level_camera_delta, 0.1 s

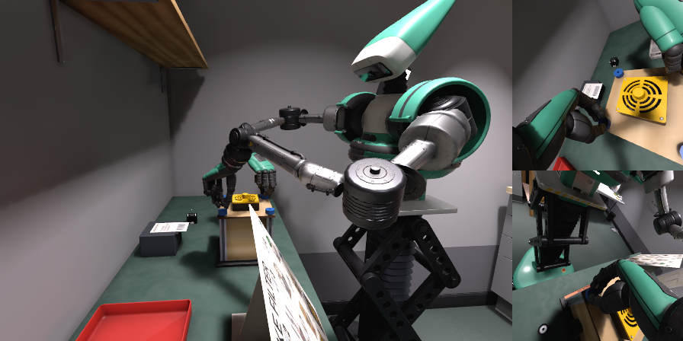R 32 265 904, -1 100 2, 68 1 -73, 8, tips 17 34 125, 24 59 126, 6 55 123, -10 41 66, -21 39 60. L -96 256 754, 0 100 -1, 76 -1 -65, 8, tips 15 -35 124, 24 -58 126, 7 -59 125, -10 -40 66, -21 -39 59. Base. Camera 450, 0 21 98, 100 0 0

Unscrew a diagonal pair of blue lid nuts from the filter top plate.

R500509499499441498501t497503500i500500500m500507504r500500499l501500499 L497501501501557499499t500500500i500500500m500500500r500499500l500500500 B500500500
